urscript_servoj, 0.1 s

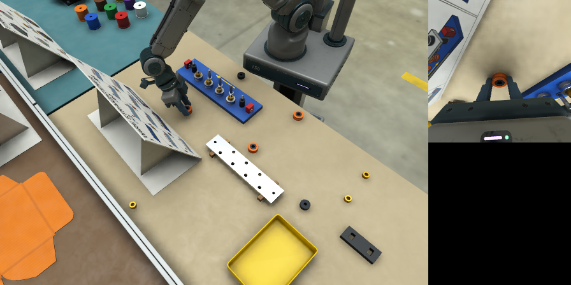R joints 25 39 -4 99 17 60 25, 498 -172 20, -15 32 -93, -90 -44 -1, 33. Torso joints 506. Base. Camera 1035 323 883, -45 -32 -83, -53 85 -4
servoj([0.4314, 0.6865, -0.0638, 1.7303, 0.3015, 1.0397, 0.4281])
rq_move(179)
set_torso([0.506])
set_base([0.000, 0.000, 0.0000])

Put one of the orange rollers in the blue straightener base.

servoj([0.4233, 0.6255, -0.0631, 1.7443, 0.2753, 1.0904, 0.4146])
rq_move(255)
set_base([0.000, 0.000, -0.0002])
